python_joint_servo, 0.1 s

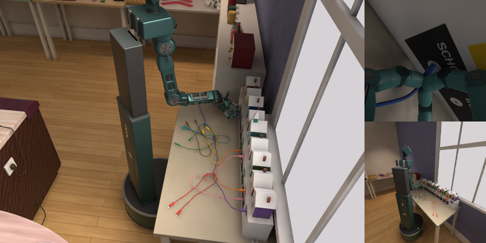R joints 15 2 87 28 -55 56, 535 -118 49, 62 -45 -65, -25 -89 38, 1, tips 0 -10 138, 4 2 134, -9 5 138. Torso joints 744. Base. Camera -495 -1216 1309, 36 64 -67, 88 -48 2
arm.servo_j([0.259, 0.029, 1.511, 0.490, -0.961, 0.983])
arm.gripper.move(0.001)
arm.move_thumb(0.000, -0.010, 0.138)
arm.move_index(0.004, 0.002, 0.134)
arm.move_middle(-0.009, 0.005, 0.138)
torso.move(0.744)
base.move(0.000, 0.000, 0.000)

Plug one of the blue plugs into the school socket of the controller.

arm.servo_j([0.258, 0.028, 1.514, 0.490, -0.958, 0.981])
arm.gripper.move(0.000)
arm.move_thumb(0.000, 0.000, 0.129)
arm.move_index(-0.003, -0.002, 0.126)
arm.move_middle(0.004, -0.003, 0.125)
base.move(0.000, 0.000, 0.001)
